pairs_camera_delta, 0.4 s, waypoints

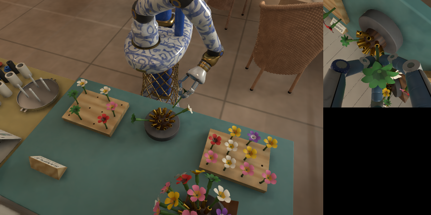R 100 -60 967, -59 80 10, 79 60 -12, 9, tips 0 -12 144, 12 6 146, -11 6 145. Base. Camera 867, -1 -59 -81

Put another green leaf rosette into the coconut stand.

position x=-8 y=+13 z=-2 grip=-9 thumb thumb_x=+0 thumb_y=+1 thumb_z=+0 index index_x=-15 index_y=-2 index_z=-7 middle middle_x=+13 middle_y=-2 middle_z=-6 | base forward=+0 left=+0 turn_left=+0.0
